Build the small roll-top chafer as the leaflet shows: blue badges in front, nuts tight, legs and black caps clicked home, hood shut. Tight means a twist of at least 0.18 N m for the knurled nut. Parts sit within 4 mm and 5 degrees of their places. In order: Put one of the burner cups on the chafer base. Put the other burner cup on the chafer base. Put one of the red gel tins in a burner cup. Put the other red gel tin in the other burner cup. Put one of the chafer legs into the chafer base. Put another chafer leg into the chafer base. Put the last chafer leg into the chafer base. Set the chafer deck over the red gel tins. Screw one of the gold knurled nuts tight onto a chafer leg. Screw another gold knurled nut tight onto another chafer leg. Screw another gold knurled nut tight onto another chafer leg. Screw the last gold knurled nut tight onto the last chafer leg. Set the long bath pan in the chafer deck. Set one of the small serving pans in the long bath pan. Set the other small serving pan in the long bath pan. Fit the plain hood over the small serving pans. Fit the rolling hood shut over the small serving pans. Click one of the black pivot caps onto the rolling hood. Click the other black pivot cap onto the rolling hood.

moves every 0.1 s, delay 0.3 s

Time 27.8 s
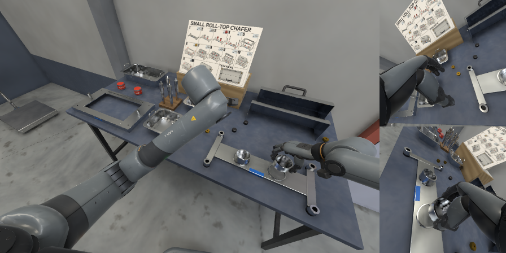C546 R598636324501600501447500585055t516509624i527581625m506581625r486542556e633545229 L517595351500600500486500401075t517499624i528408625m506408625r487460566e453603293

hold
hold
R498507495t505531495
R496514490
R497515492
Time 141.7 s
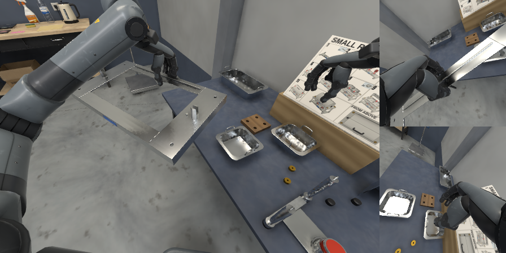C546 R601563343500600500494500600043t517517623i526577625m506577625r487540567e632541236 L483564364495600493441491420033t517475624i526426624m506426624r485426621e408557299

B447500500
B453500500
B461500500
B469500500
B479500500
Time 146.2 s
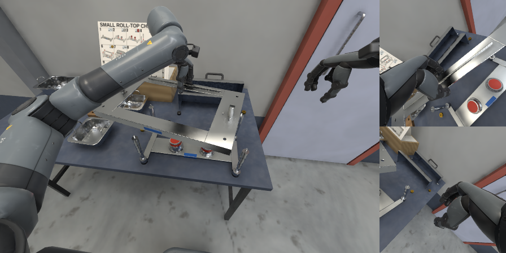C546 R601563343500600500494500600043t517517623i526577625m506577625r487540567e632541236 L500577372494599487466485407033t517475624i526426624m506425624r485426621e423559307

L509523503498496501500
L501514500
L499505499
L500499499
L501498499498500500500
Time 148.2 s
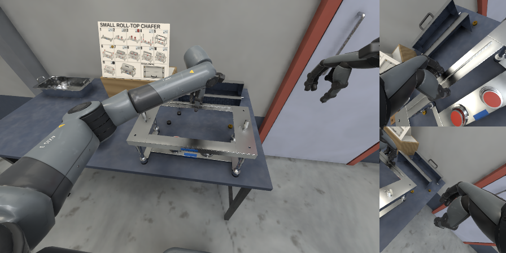C546 R601563343500600500494500600043t517517623i526577625m506577625r487540567e632541236 L513603377490595472485470406036t517476624i526424624m506424625r485426621e443566312

L497500500497500501500
L496503500495501501500
L497504500495501501500
L498504499
L499505499500500500500
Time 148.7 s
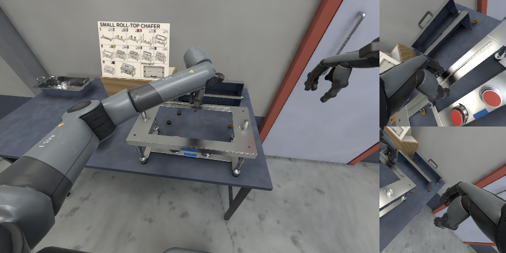C546 R601563343500600500494500600043t517517623i526577625m506577625r487540567e632541236 L512604377489594469485468407036t517476624i526423625m506424625r485425621e443565312

L499507499501500500500
L499507499500501500500
Lt503470490m500510497
hold
L499507499498500501500
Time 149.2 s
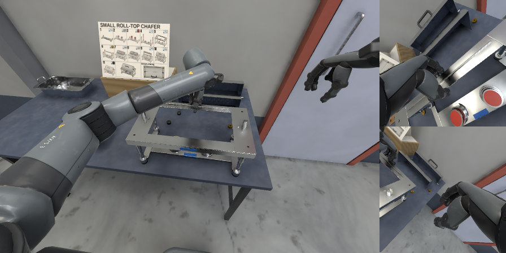C545 R601563343500600500494500600043t517517623i526577625m506577625r487540567e632541237 L512605378490595471484469406036t517476624i526424625m506424625r485426621e443566312

hold
hold
L499499499497501501500
L498493499496501501500
L498493500497501500500
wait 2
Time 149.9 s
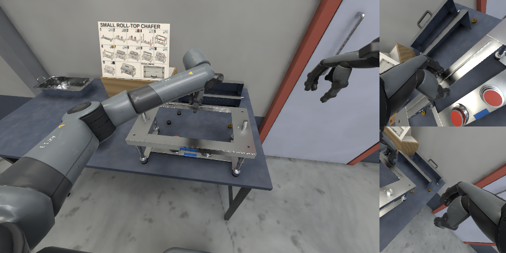C546 R601563343500600500494500600043t517517623i526577625m506577625r487540567e632541236 L511605377488594469484468407036t517476624i526423625m506424625r485426621e443565312

L500496499
hold
Li499518496m500510498r500504499
L500499499497500501500
L501498500494500501500t503483493
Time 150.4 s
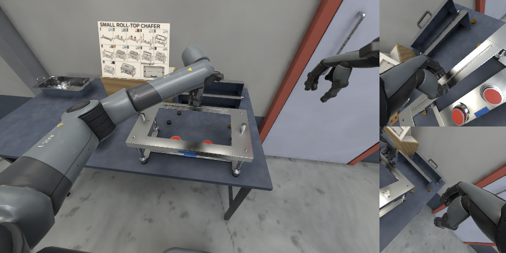C546 R601563343500600500494500600043t517517623i526577625m506577625r487540567e632541236 L511603377489594468483467407018t517461620i526426625m506427624r485428621e443565312

L501500498493500501500t502488495i499517496m500509498r500503500
L501502497t502486494m500509498
L501504496t502485494i499517496r500502500
L500505495502501500500t502485493i499516496r500502500
L500504495r500502500
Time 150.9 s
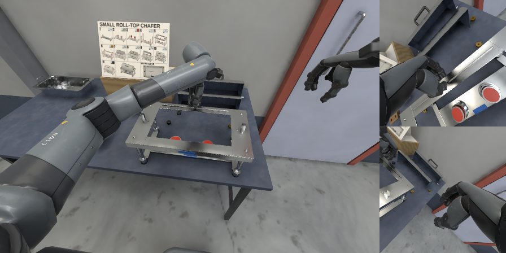C546 R601563343500600500494500600043t517517623i526577625m506577625r487540567e632541236 L511603378488592462484460410011t518457619i526430624m506430624r486432620e447563312

L500502496501500500500
hold
Lt503484492i499518495m500510497r500503500
hold
hold
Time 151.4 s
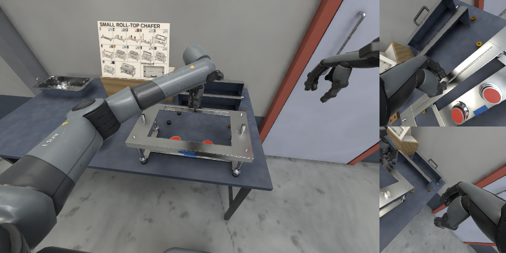C546 R601563343500600500494500600043t517517623i526577625m506577625r487540567e632541236 L511604378488593464484463409011t517457620i526429625m506430625r486434620e446564312

L501501497
L501500499
L501500499499500500500
Lt503481491r500503499
hold
Lt502484493i499514496m500508498
Lt502489496i499511498m500506499r500501500
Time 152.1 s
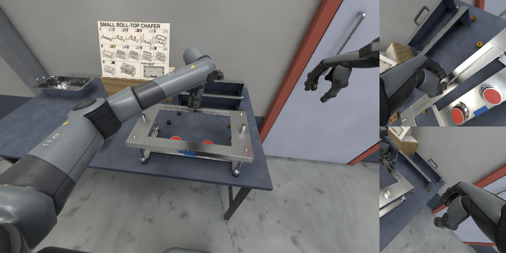C546 R601563343500600500494500600043t517517623i526577625m506577625r487540567e632541236 L511604379488592464485462409010t518458620i526431624m506432624r486435621e447564312

L500502497501500500500t501493497i499507498m500504499
Lt500498499i500502499m500501499r500499500
Lt500501500i500499500m500500499r500498500
L500502498m500499500r500497500
Lr500498500
L500501498t500502501i500500499m500499500r500498500
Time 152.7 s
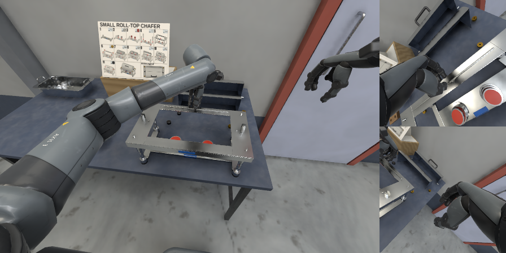C546 R601563343500600500494500600043t517517623i526577625m506577625r487540567e632541236 L511604379488593465485464408011t517458621i526431625m506431625r486437620e446564312

L500500498t500504500i500498499m500498499r500497500
L500497499t500516502i501494500m500494499r499494500
L500494499t500518502i500497500m500497499r500497501
L500491500t500517502i501494500m500495500r499494501
L500491500t500509501i500498500m500498500
L500492500t500508501i500496501m500496501r499494500
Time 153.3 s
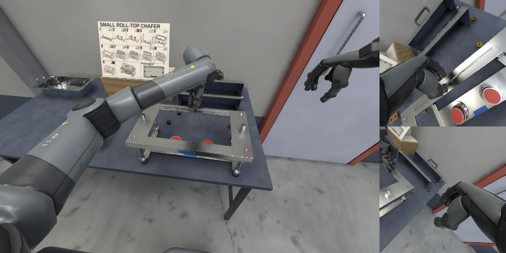C546 R601563343500600500494500600043t517517623i526577625m506577625r487540567e632541236 L511603378488593465485463408030t517471622i526424624m506425624r485430621e446564312

L500493500r500496500
L500492500t500506500i500498500m500497500r500495500e500493501
L500491500m500499500
L499491499t500505500i500498500m500497500r500495500
L497490498501501499500t500503500i500499500m500498500r500497500
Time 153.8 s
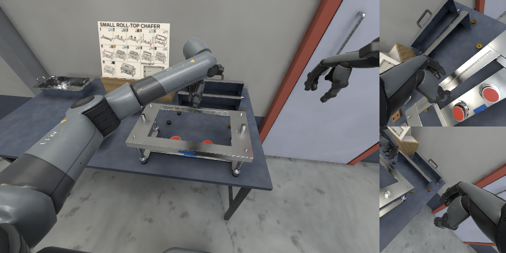C546 R601563343500600500494500600043t517517623i526577625m506577625r487540567e632541236 L511599378488593465485463408046t517483624i527420625m506421625r485423621e447562313

L491485495503504498500t500504500i500497500m500497500r500496500
L485480492505507497500i500498500r500498500
L478474488507510496500
L473470484508512495500
L470468483508513494500
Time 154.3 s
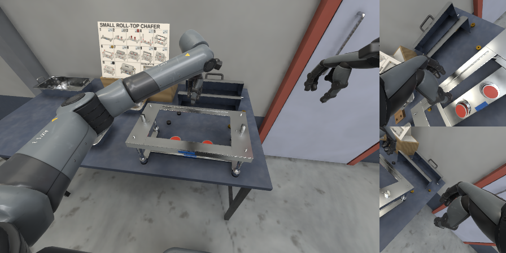C546 R601564343500600500494500600043t517517623i526577625m506577625r487540567e632541236 L508591376489595470478468408056t517489623i527417625m506417625r484417621e439560312

L470468483508514494500
L470468484508514494500
L471468484508513494500
L474471486507512495500
L477476488506510495500
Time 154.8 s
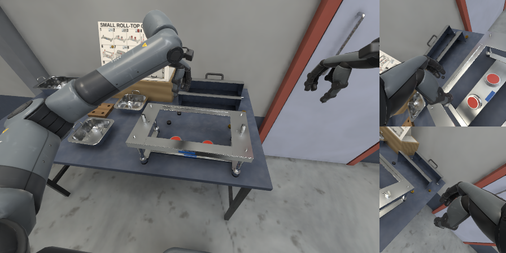C546 R601563343500600500494500600043t517517623i526577625m506577625r487540567e632541236 L492574368494599490453488412057t517490623i527417625m506417625r484417621e416560304

L487486493503506497500
hold
L500500501500500500500
L501500501
B501500500
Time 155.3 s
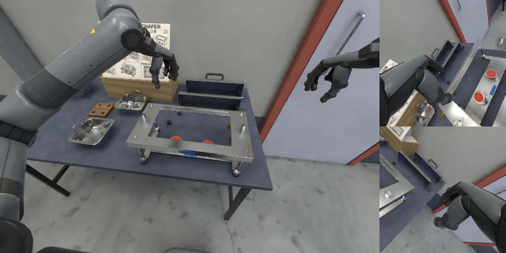C546 R601563343500600500494500600043t517517623i526577625m506577625r487540567e632541237 L483564364500600500441500419057t517490623i527417625m506417625r484417621e406560297

B509500500
B523500500
B538500500
B547500501
B548500501
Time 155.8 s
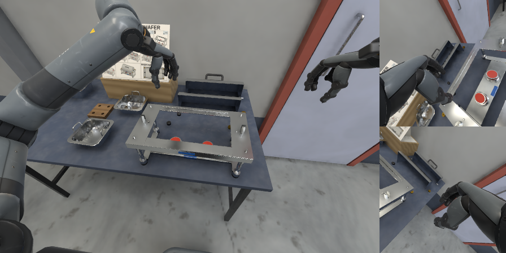C545 R601563343500600501494499600043t517517623i526577625m506577625r487540567e632541239 L483563364500600501441501419057t517490623i527417625m506417625r484417621e406560299

B542500501
B530500500
B515500500
hold
hold
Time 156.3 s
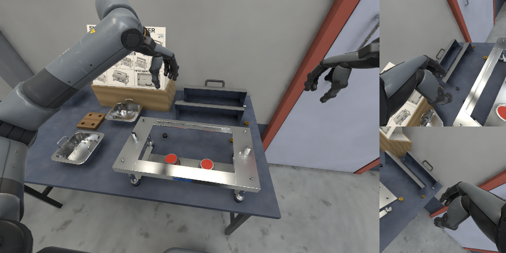C546 R601564342500600499494501600043t517517623i526577625m506577625r487540567e632541235 L483564363500600500441500419057t517490623i527417625m506417625r484417621e405559295

hold
hold
hold
hold
hold
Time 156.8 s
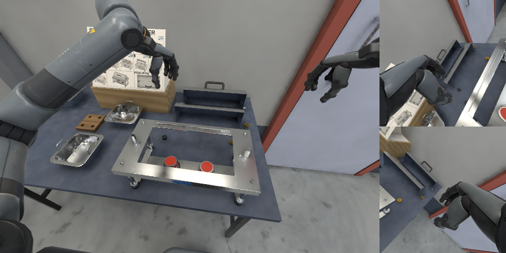C545 R601563343500600500494500600043t517517623i526577625m506577625r487540567e632541237 L483564364500600501441500419057t517490623i527417625m506417625r484417621e406560297

hold
Lt500502500i500498500m500499500
Lt500508501i501491501m500494501r501509498
Lt500516500i501485500m500486501r502529484
Lt500517499i501485499m500481500r503540462
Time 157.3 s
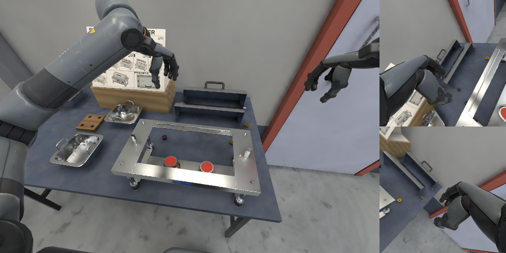C546 R601563343500600500494500600043t517517623i526577625m506577625r487540567e632541237 L483564364500600500441500419057t517490623i527417625m506417625r484417621e405560297

Lt500514498i501487498m500483499r502529455
Li501492498r500512465
hold
Lr500501494
Lr500501498
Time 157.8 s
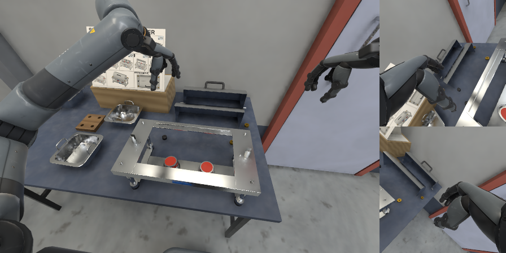C546 R601563343500600500494500600043t517517623i526577625m506577625r487540567e632541236 L483564364500600500441500419096t517511622i529396624m506395625r487459578e405560297

Re499492497
Re497482495 Lr500500499
Re497482493
Re497485495
Re497486496
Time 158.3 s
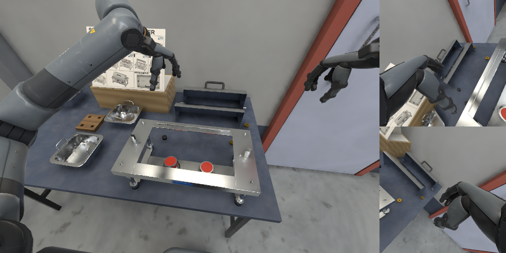C546 R601564343500600500494500600043t517517623i526577625m506577625r487540567e631537235 L483564364500600500441500419096t517513622i529394623m506393625r487460567e405560297

Re497488496
hold
Re498492498
hold
Re498493498
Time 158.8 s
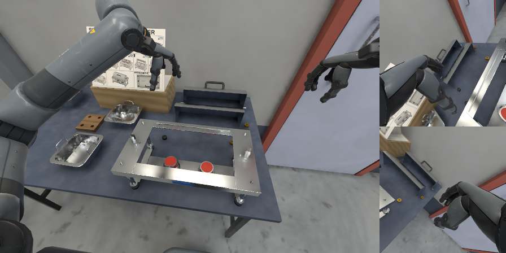C546 R601563343500600500494500600043t517517623i526577625m506577625r487540567e630531233 L483564364500600500441500419096t517513622i529394623m506393625r487460567e405560297

hold
Re498493498
hold
Re498494499
hold
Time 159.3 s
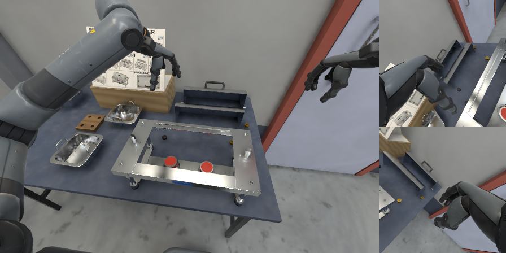C546 R601564343500600500494500600043t517517623i526577625m506577625r487540567e629527232 L483564364500600500441500419096t517513622i529394623m506393625r487460567e405560297

Re498494499
hold
Re498495499
hold
Re497493499
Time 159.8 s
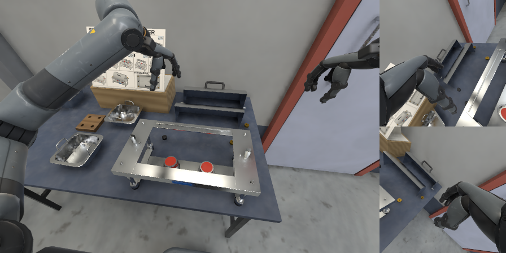C546 R601563343500600500494500600043t517517623i526577625m506577625r487540567e628524232 L483564364500600500441500419096t517513622i529394623m506393625r487460567e405560297

R500501500
Re497493499
Re497492499
Re497491498
Re496491499
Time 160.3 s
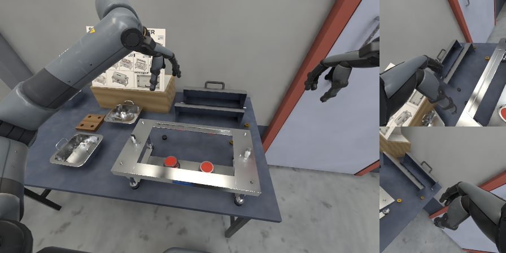C546 R601563343500600500494500600043t517517623i526577625m506577625r487540567e627521231 L483564364500600500441500419096t517513622i529394623m506393625r487460567e406560297

R499500500
hold
hold
hold
R498512509500501500500 L492511502500503500500t500499500i500503501
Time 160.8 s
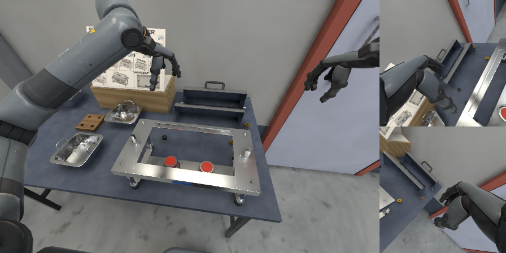C546 R601563343501600500494500600043t517517623i526577625m506577625r487540567e625517231 L483564364500600500441500419096t517513622i529394623m506393625r487460567e406560297

R494524519500502500500 L483522504500505500500t500494502i499508503m500503501r500500499
R491532526500503500500e495495528 L479527505499506500500t500497501i500504501m500502500r500499500
R489536530500503500500e496502533 L478527504499506500500t500494501i500504500m500504499r500500501
R489540530500503501500e496507536 L479526504500506500500m500503499r500500501
R489540530501503501500e495511536 L480525503500506500500t500495500i500504500m500505500
R489540530501503500500e492511537 L480525503500506500500m500506500
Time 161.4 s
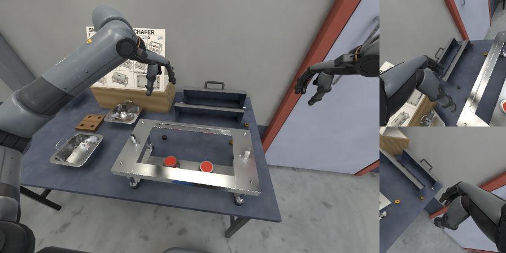C546 R598574351501600499497501600044t517517623i526577625m506577625r487540567e623515242 L476573365500600500435500424094t517509623i528400625m506395625r487459566e400564291

R489539530501503500500t500501500i500499500e489510538 L479526503500506500500t500495500i500505500m500506500
R488539530501504500500e486510538 L478526503500506500500m500505500
R488539530501504500500e484514537 L479526503500506500500t500494500i500502500r500500499
R489540531501503501500e482518537 L480525503500506500500t500484501i500507501m500508500r500500497
R490539531501503501500 L480525503499506500500t500496500i500505500m500505500r500500499
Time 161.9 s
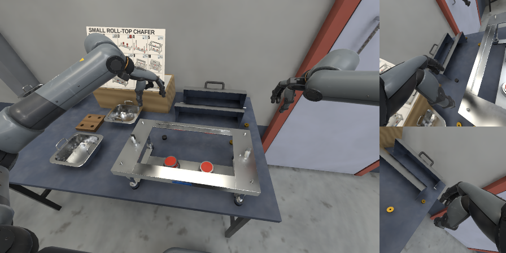C546 R592597368500600499503501600043t517517623i526576625m506577625r487540567e617520263 L464587367500600500426500432080t517501624i528406625m506404624r487460567e395569283

R489539531501503500500 L479526503499506500500t500499500m500505500r500500501
R489539530501503500500m500499500 L479526503500506500500t500500499i500499499
R489540529501504500500 L479525503500507501500t500488499i500503500m500507499r500500499
R490539527e474532527 L479525503500507501500t500498500i500505500m500504500r500500501
R494536518501502500500e480528518 L480525503500506500500t500499500i499505500m500505500r500500501
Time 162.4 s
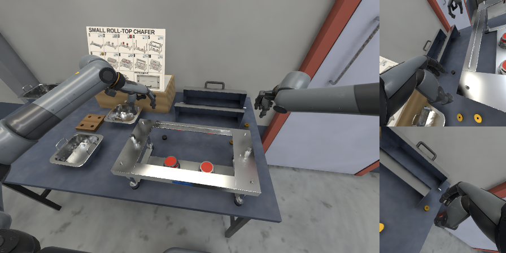C546 R586618384500600499508501600042t517518623i526576625m506577625r487540567e606533283 L453601369501600500419500441065t517493624i527412625m506411624r487460566e392572279

R497529509e488524511 L480525503500506500500t500497500i500502500m500502500r500500501
R499517503e495514504 L480524503500506500500t501485498i500505500m500506499r500500497
R500507501e499507501 L480525502500506500500t500497500m500504500r500500499
R501502500e500503501 L479527502500506501500t500501500i500505500m500504501
L481528503500506501500t499501501i500501500m500500501
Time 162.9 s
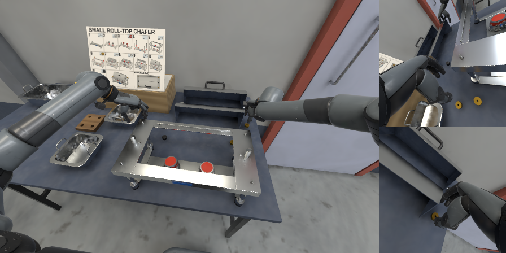C546 R582637394500600499512501599042t517518623i526576625m506576624r487540567e597546292 L442616371500600500412500452052t517485624i527417625m506418624r487460567e393576277

L487529502500504500500t500490499i500504500m500503500r500500499
L493529501500502500500t499500500i500501500m500501500r500500501
L497519500t500503500i500502500m500502500
L499507500
hold
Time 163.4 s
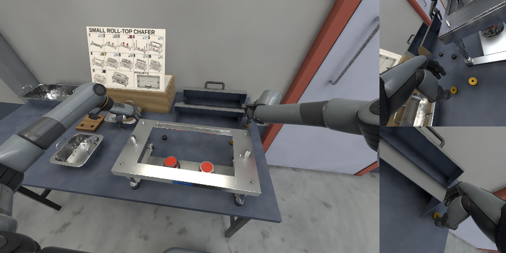C546 R582638394500600500512500599042t517518623i526576625m506576624r487540567e597547292 L432631372501600500408501461037t517477623i526423625m506423624r487460565e396581278

R500500500
Lt500501500
L500500500
R500498500
R500489500
R500479500
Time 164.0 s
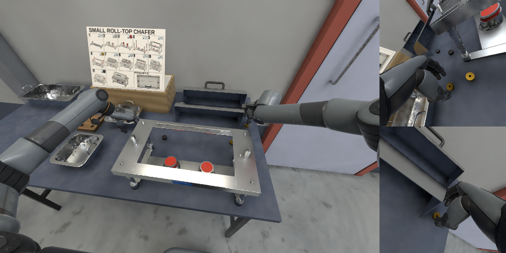C546 R582638394500600500512500599042t517518623i526576625m506576624r487540567e597547292 L432635372500600500408500461042t517482623i526424625m506424624r487460567e396582279

R500471499e504480495
R499466499e503476494
R500470499
R500477500500500500500
R500486500
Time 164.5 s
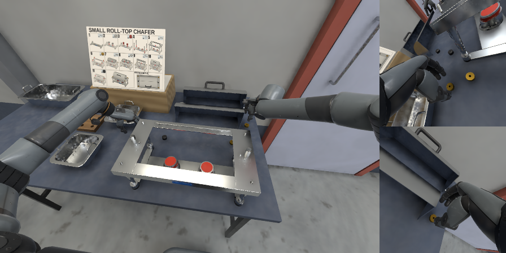C546 R582628394500600500512500599042t517518623i526576625m506576624r487540567e598539290 L432635372500600500408500461042t517482623i526424625m506424624r487460567e396582279

R500495500
R500499500
R500499500
hold
hold
